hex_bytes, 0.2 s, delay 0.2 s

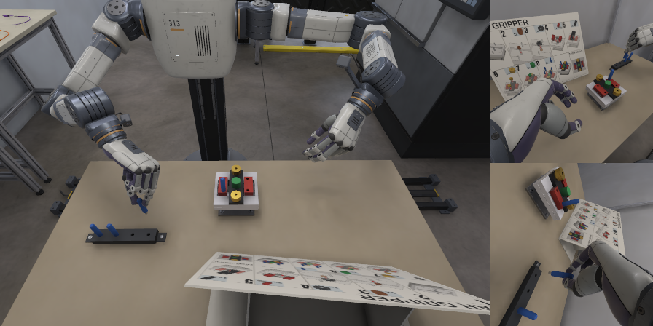R -228 476 315, -8 80 -60, 99 0 -13, 2, tips 15 33 125, 16 56 126, 6 44 66, -10 41 59, -21 41 53. L 173 441 455, -56 82 14, 24 0 97, 32, tips 15 -23 124, 24 -71 125, 6 -71 125, -10 -40 66, -21 -39 59. Camera 607, 1 74 67, 100 -1 0

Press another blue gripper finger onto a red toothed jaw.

8BC9E76DE7857F975DFFF800800800800800800800800800800800800800800800800800800800800800A99800800800800800800800800800800800800800800800
